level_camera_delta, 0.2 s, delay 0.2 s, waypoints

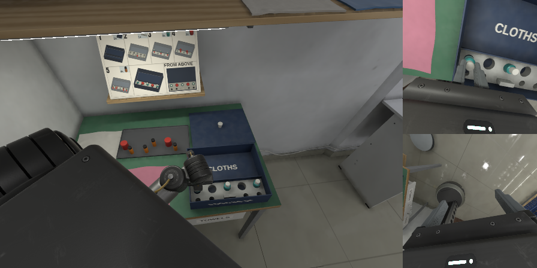R 621 421 -71, 0 100 0, 79 0 -61, 110. L -18 730 344, -3 97 23, 100 1 10, 19. Base. Head 38 50. Camera 830, 0 77 64, 100 0 0

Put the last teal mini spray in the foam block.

R500500500 L500504500501501500494 B500500500
